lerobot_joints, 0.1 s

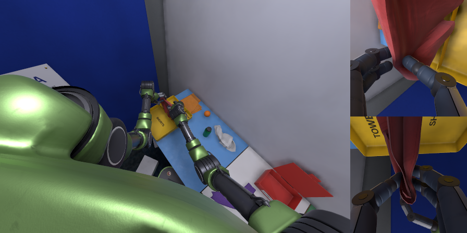R joints -48 23 68 -38 -48 -77, 561 279 230, 27 61 -75, -91 41 0, 2, tips 0 -13 147, 12 6 148, -12 8 148. L joints 24 15 86 0 -102 -55, 597 375 219, 55 -33 -77, -66 39 -64, 12, tips 0 0 145, 12 -29 146, -12 -30 146. Torso joints 793. Base. Camera 95 30 1001, 45 21 -87, 42 -91 0
{"right_j1.pos": -48.0, "right_j2.pos": 23.4, "right_j3.pos": 68.3, "right_j4.pos": -37.9, "right_j5.pos": -48.3, "right_j6.pos": -77.3, "right_grip.pos": 2, "right_thumb_x.pos": 0.0, "right_thumb_y.pos": -12.6, "right_thumb_z.pos": 146.9, "right_index_x.pos": 11.5, "right_index_y.pos": 6.3, "right_index_z.pos": 147.6, "right_middle_x.pos": -11.5, "right_middle_y.pos": 7.6, "right_middle_z.pos": 147.9, "left_j1.pos": 24.3, "left_j2.pos": 15.5, "left_j3.pos": 86.5, "left_j4.pos": 0.0, "left_j5.pos": -101.8, "left_j6.pos": -54.7, "left_grip.pos": 10, "left_thumb_x.pos": 0.0, "left_thumb_y.pos": -0.1, "left_thumb_z.pos": 144.6, "left_index_x.pos": 11.5, "left_index_y.pos": -28.6, "left_index_z.pos": 146.3, "left_middle_x.pos": -11.5, "left_middle_y.pos": -30.5, "left_middle_z.pos": 146.1, "t1.pos": 792.8, "forward.pos": 0.0, "left.pos": 0.0, "turn_left.pos": 0.0}

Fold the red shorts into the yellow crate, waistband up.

{"right_j1.pos": -48.0, "right_j2.pos": 23.3, "right_j3.pos": 68.5, "right_j4.pos": -37.8, "right_j5.pos": -48.3, "right_j6.pos": -77.3, "right_grip.pos": 0, "right_thumb_x.pos": 0.0, "right_thumb_y.pos": 15.5, "right_thumb_z.pos": 131.5, "right_index_x.pos": 11.5, "right_index_y.pos": -14.6, "right_index_z.pos": 136.3, "right_middle_x.pos": -11.5, "right_middle_y.pos": -13.9, "right_middle_z.pos": 136.8, "left_j1.pos": 24.4, "left_j2.pos": 15.5, "left_j3.pos": 86.5, "left_j4.pos": 0.1, "left_j5.pos": -101.8, "left_j6.pos": -54.7, "left_grip.pos": 29, "left_thumb_x.pos": 0.0, "left_thumb_y.pos": 22.0, "left_thumb_z.pos": 148.1, "left_index_x.pos": 11.5, "left_index_y.pos": -37.7, "left_index_z.pos": 147.4, "left_middle_x.pos": -11.5, "left_middle_y.pos": -39.0, "left_middle_z.pos": 147.1, "t1.pos": 792.8, "forward.pos": -0.1, "left.pos": 0.0, "turn_left.pos": 0.0}
